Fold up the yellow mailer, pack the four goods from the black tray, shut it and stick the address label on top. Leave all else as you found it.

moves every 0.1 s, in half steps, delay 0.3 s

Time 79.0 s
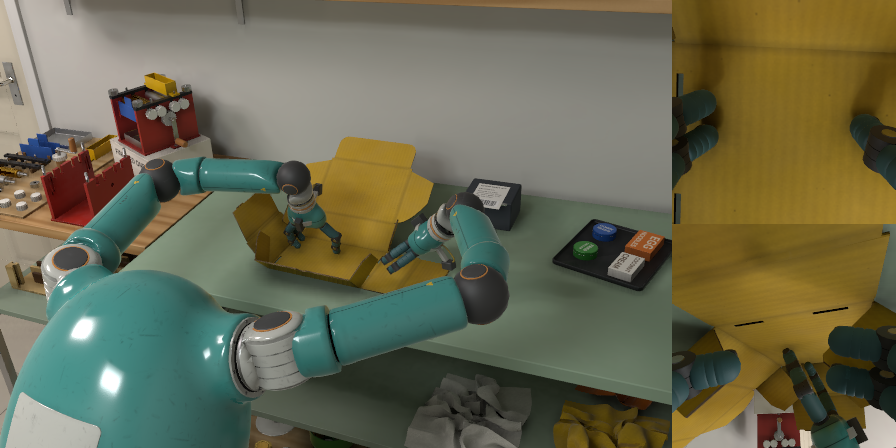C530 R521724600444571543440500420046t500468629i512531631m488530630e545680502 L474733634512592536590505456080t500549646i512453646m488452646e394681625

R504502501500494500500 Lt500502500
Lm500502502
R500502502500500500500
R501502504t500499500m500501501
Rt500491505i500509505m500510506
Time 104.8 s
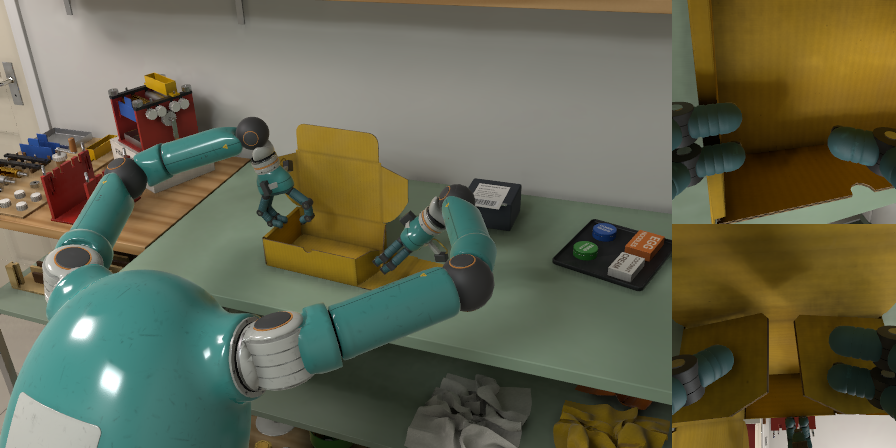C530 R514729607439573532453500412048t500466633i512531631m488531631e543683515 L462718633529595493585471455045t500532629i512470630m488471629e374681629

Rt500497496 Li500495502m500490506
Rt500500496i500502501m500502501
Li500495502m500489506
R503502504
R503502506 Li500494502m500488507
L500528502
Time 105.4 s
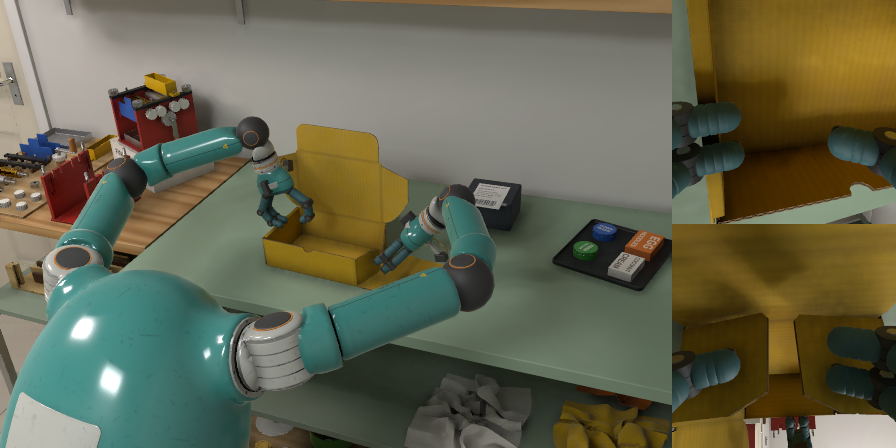C530 R514729607439573532453500412047t500467630i512531630m488531630e543683515 L462718633529595493585471455045t500532629i512470631m488471630e374681629

hold
R500500502 Li500495501m500488506
R499502504
R485502510e499492504 Lm500487506
R471504519
R456506527
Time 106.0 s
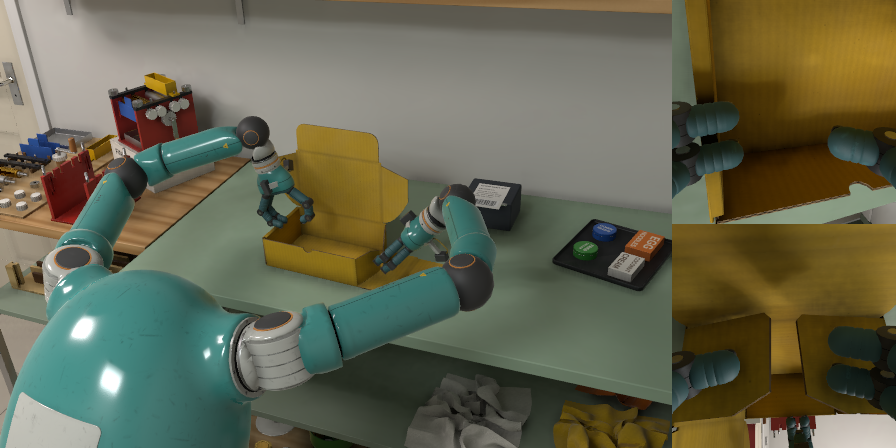C530 R514729608439573532453500412047t500467630i512531631m488531631e542684515 L462717632529595493585471455046t500532629i512468631m488470631e374680629

R444508531 Li500496500m500487506
R438508534
R438506534 Li500497500m500487506
R448506530t500501500
R465506522 Lm500486506
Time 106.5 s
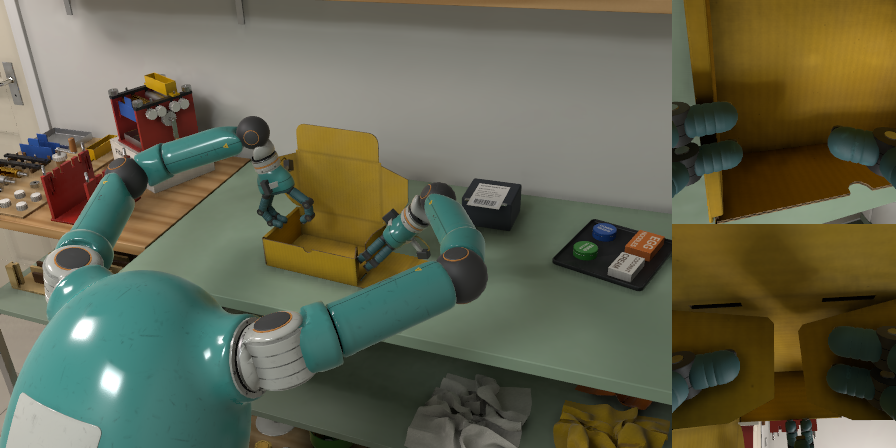C530 R502730614439573532453500412047t500467630i512531631m488531631e540683521 L463717632529595493585471455047t500532629i512467631m488470631e374681629

R501502504 Li500499501
R538496484500500500500
R572492467
R585490458t500499499 Li500500501
R575492464e516492461
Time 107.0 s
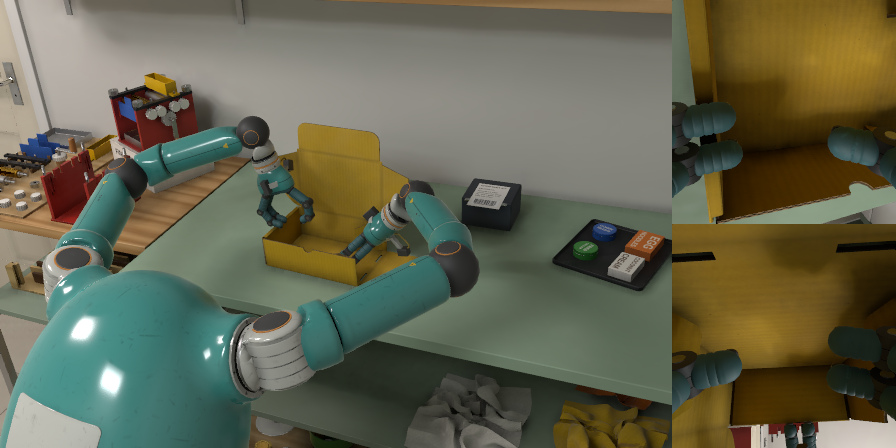C530 R498730616439573532453500412045t500469630i512531631m488531631e539683524 L462717633529595493585471455047t500532629i512467631m488470631e374681629

R557494473t500499500 Lm500485506
R532496487
Li500501500
hold
hold
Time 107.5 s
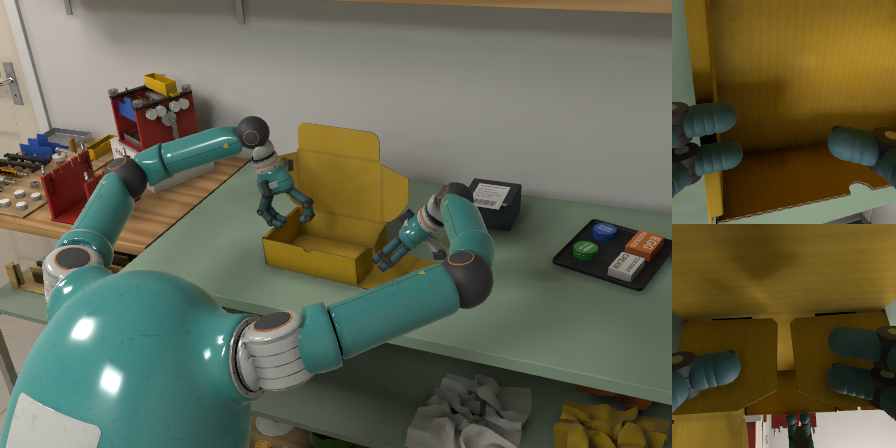C530 R515728607439573532453500412046t500468629i512531631m488531631e542682515 L462717633529595493585471455047t500532629i512468631m488470631e374681629

Li500501500
R502502502 L500526502t500498500i500503500m500495504
R508498499505488493500 L500510502t500496500i500504500m500503502
R515494494510476486500 L502488502i500505500m500504501
R521490489515464479500 L521470495502500498500t500494500i500505500m500505500
R524490484518458475500 L542462485506498499500i500505500m500506499
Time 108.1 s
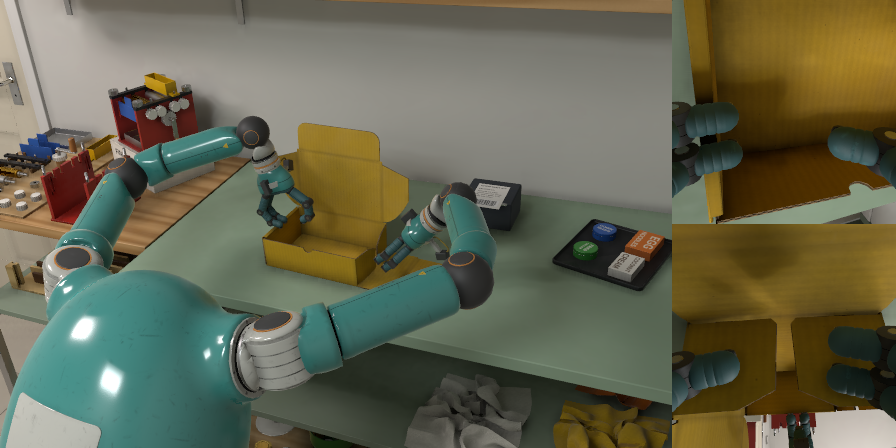C530 R515728607439573532454500411047t500467629i512531631m488531631e542682515 L462717633529595493585471456045t500532629i512469631m488470631e374680629

R528488484520456473500 L546500483508498501500t500496500i500504500
R528488484518454473500 L537546488507498503500
R526488486518454473500 L519576495t500499499i500503499m500503499
R524490486518456473500 L506584499t500501500i500501500m500501500
R526488484520456475500 L500578500t500499499i500503499m500503499
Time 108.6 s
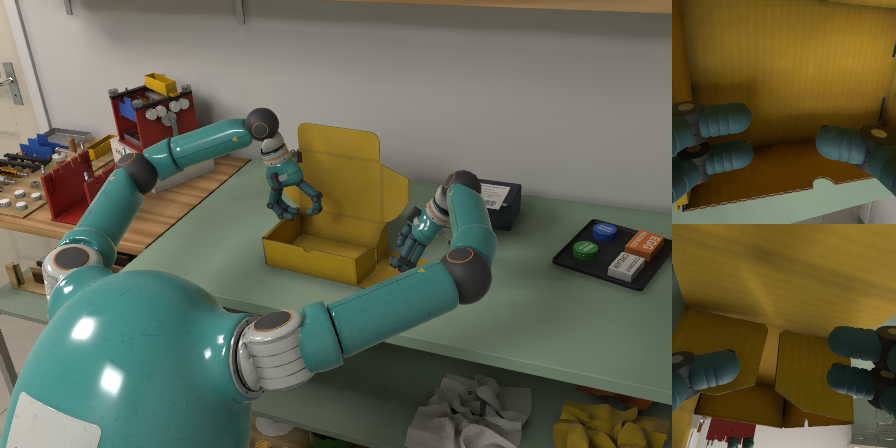C530 R522725603446581523491521403047t500467629i512531631m488531631e541680517 L470715630528596497585473455032t500525630i512476631m488476631e383679628

R526488482520454475500 L500568500t500499500i500499500m500499500
R526490482518454473500e500482488 L500554500i500499500
R524492482518454473500 L500542498
R522502482516454475500 L500524500
R519514481512452476500
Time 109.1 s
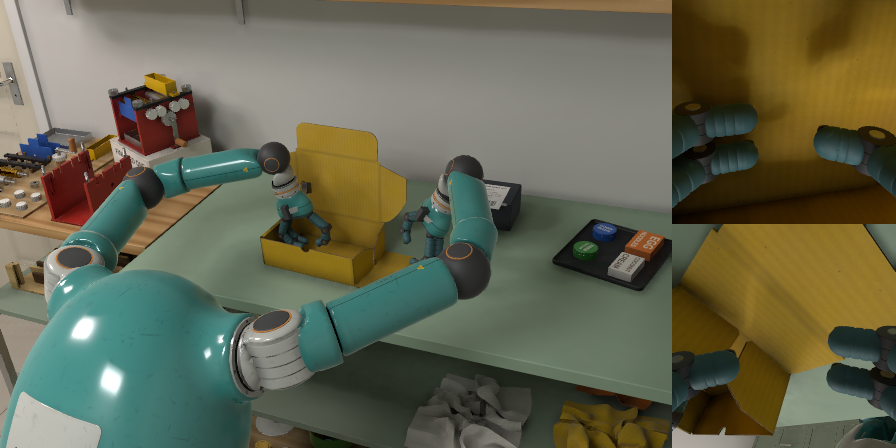C530 R529722599459589517538534414047t500467629i512531631m488531631e541677515 L472735630527596497586474455029t500524629i512478630m488478630e382689629

R515530481508452476500 Lm500497503
R513540482506454477500 Lm500497504
R508552489505466483500
R503558495503482491500 Li500498501m500496505
R500550500
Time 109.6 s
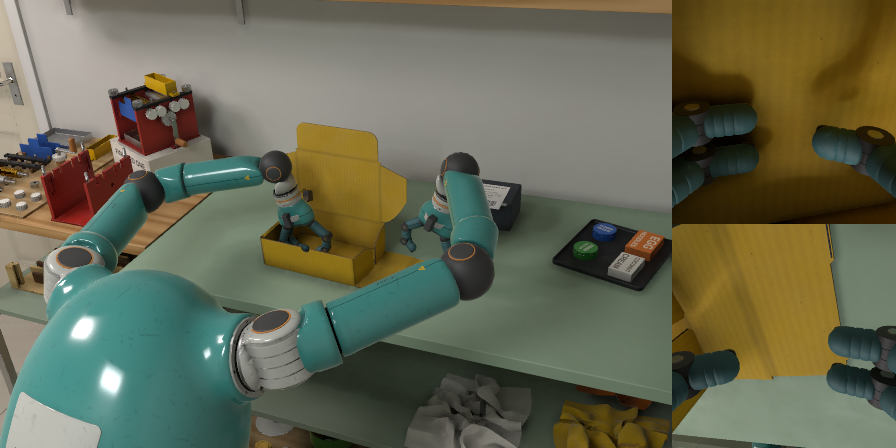C530 R534725594474596513578529444047t500467629i512531631m488531631e543677512 L472737630527596498586475455028t500524629i512478630m488479628e382689629

R498538502 Lm500495506
R498522502
Li500498501m500494506
Li500498501m500494506
Lm500493507
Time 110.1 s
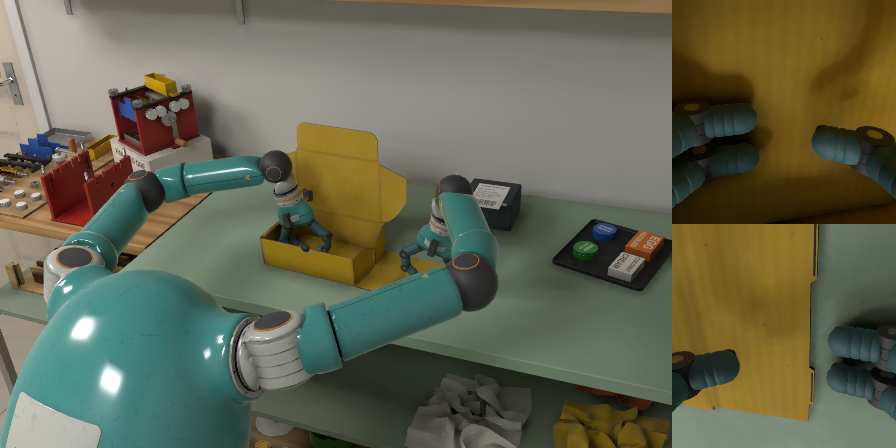C530 R535737592478597512586525455046t500467629i512530630m488530630e543681511 L472736630527596498586475455028t500524629i512478630m488479629e382689629

hold
R493506505i500502502m500502502 L500524500m500492507
R485506506 L500528500m500492507
R479506507 L500530500i500498500
R481506507 Lm500491508
R489508506 Lm500490508
R493506505
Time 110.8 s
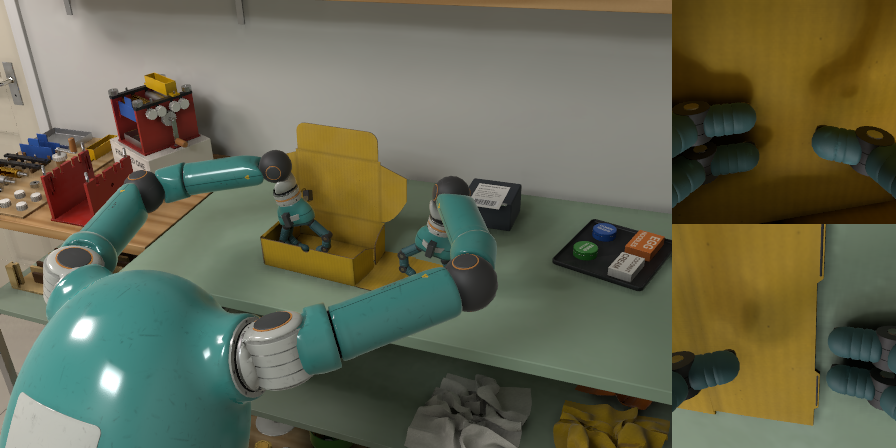C530 R533737593479597512586524455047t500467630i512531630m488531630e543681512 L472736630527596498586475455028t500524629i512477631m488479629e382689629

R493498505501502506500m500498501 Li500497500m500489508
R491486505504502510500m500497501
R489474508507500517500m500495501e500492490 Lm500488509
R487464510512500522500i500497499m500493500 Lm500488509e488508502
R483460511514500526500m500490498 Lm500488509
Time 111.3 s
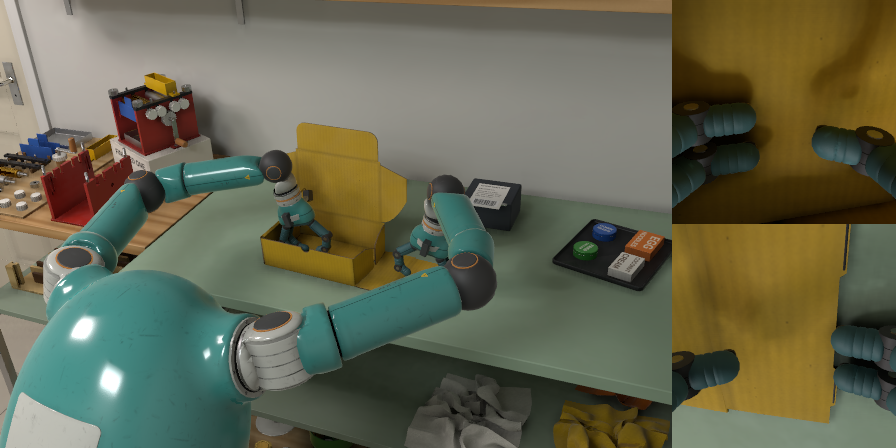C530 R531736593477597512585526454050t500467630i512533632m488536632e543681512 L472736630526596498586475455028t500524629i512477631m488479629e382689629

R478460514514500528500i500494498m500488497 Lm500487509
R476466516513502528500i500498499m500483496 Lm500487509
R473470518512500524500m500480496 Li500499500
R474484516509500517500m500477496 Lm500487509
Rm500478497 Li500501500m500487510
